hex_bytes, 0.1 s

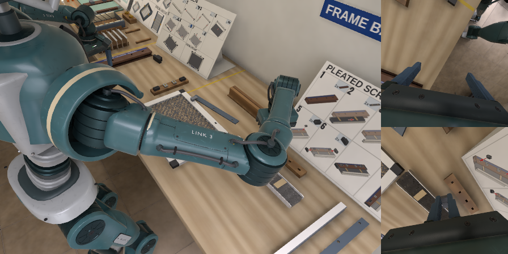R 264 655 607, 0 100 -1, 99 0 13, 15. L -366 596 932, -1 100 0, -67 0 -74, 110. Base. Camera 1577, 0 70 71, 100 -1 0

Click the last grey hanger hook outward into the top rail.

8BE79A8017EC7F35F3FF6800800800800800800000800800800
